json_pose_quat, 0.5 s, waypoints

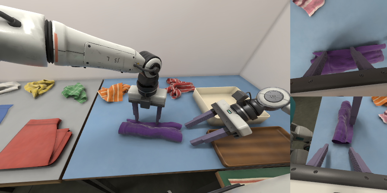R 310 -256 35, 15 72 -68, 94 -31 -13, 70. L 417 -102 38, 0 0 -100, -45 -89 0, 80. Base. Head -15 42. Camera 151 -22 426, 72 -19 -67, -26 -97 0
{"right": {"position": [0.310, -0.256, 0.035], "rotation": [0.279, -0.759, -0.515, -0.285], "gripper": 0.070}, "left": {"position": [0.417, -0.102, 0.038], "rotation": [0.002, 0.972, -0.233, -0.002], "gripper": 0.080}, "base": [0.000, 0.000, 0.000], "head": [-0.263, 0.732]}

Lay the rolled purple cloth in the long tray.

{"left": {"position": [0.417, -0.102, 0.024]}, "head": [-0.264, 0.732]}
